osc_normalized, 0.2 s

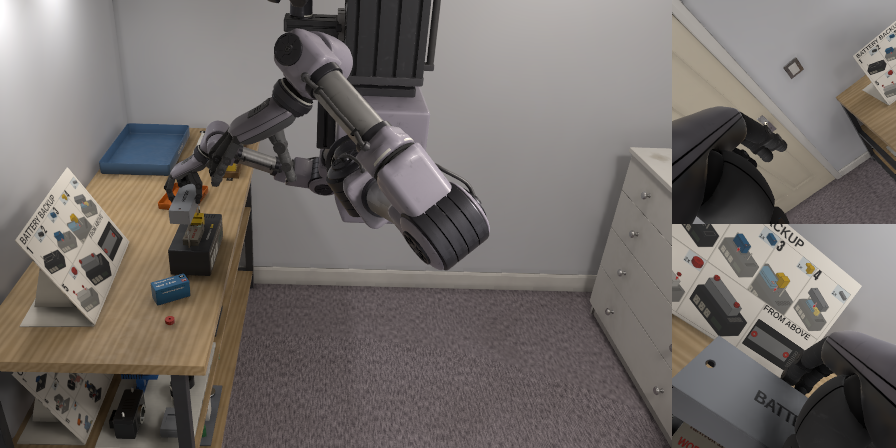R 509 -414 207, 0 0 -100, 100 -2 0, 52, tips 15 13 124, 24 80 126, 5 80 125, -12 42 56, -28 40 51. L 220 311 642, 0 0 -100, -100 0 0, 96, tips 15 12 123, 26 -105 124, 5 -106 125, -16 -106 122, -40 -102 103. Base. Camera 111 1267 1099, -2 -87 -50, -100 1 4

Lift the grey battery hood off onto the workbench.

[0.294, -0.050, -0.105, 0.000, 0.000, 0.000, 0.22, -0.005, -0.013, 0.000, 0.000, 0.007, -0.003, 0.000, 0.000, 0.000, 0.000, 0.000, 0.000, 0.000, 0.000, 0.000, 0.000, 0.000, 0.000, 0.000, 0.000, 0.000, -1.00, 0.000, 0.000, 0.000, 0.000, 0.000, 0.000, 0.000, 0.000, 0.000, 0.000, 0.000, 0.000, 0.000, 0.000, 0.000, 0.000, 0.000, 0.000]
